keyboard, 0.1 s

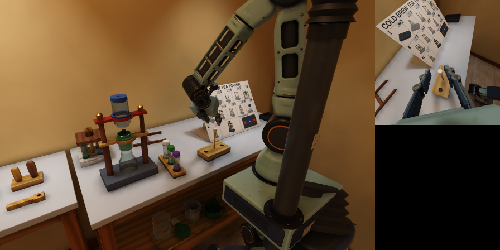R 111 351 850, 31 68 66, 90 0 -43, 43. Base. Camera 1278, 0 40 92, 100 1 0

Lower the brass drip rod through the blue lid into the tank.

> d1 f1
